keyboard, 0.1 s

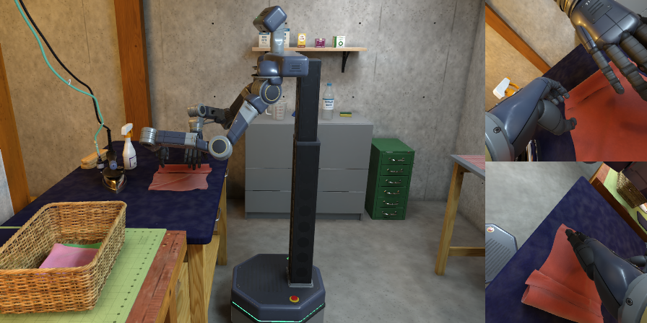R -206 568 1719, 1 98 21, -3 21 -98, 30, tips 56 104 75, 27 143 97, 5 153 102, -18 144 98, -40 123 85. L -366 559 1677, 1 95 31, -3 31 -95, 45, tips 14 -17 124, 21 -77 125, 4 -77 125, -12 -77 122, -27 -80 109. Base. Camera 1511, 0 32 95, 100 0 0

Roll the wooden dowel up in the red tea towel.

R> a1 f2 w8 k2 L> r2 s11 x1
